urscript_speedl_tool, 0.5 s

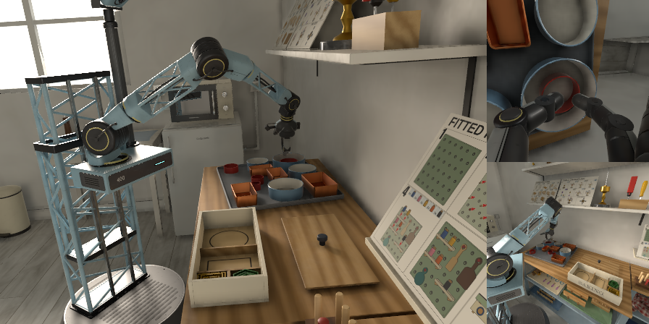R 172 493 1743, -4 91 40, -5 -41 91, 11, tips 0 -18 176, 30 122 159, 0 16 178, -30 125 157. Camera 604, -2 30 95, 100 6 0

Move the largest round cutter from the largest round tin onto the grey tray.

speedl(in_tool([-0.041, 0.080, 0.065, -0.01, -0.02, 0.01]), a=5)
rq_move(235)
set_thumb([0.000, 0.000, 0.000])
set_index([0.000, 0.000, 0.000])
set_middle([0.000, 0.000, 0.000])
set_ring([0.000, 0.000, 0.000])
